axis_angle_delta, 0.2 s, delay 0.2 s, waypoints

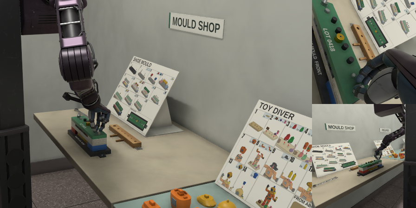R 194 -154 92, 0 0 -100, 94 33 0, 8, tips 15 29 103, 20 47 104, 5 53 105, -9 35 47, -18 35 43. Base. Camera -674 -1326 594, 68 68 -27, 72 -70 4

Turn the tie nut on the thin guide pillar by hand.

position: -0.1 -0.2 -0.1; rotation: 0.00 0.01 1.00 44.1; gripper: 1.5; thumb: -0.2 -0.4 0.1; index: 0.0 0.5 0.1; middle: 0.0 0.2 0.0; ring: 0.0 -0.1 0.7; little: 0.0 -0.1 0.3
base: 0.0 0.0 0.0
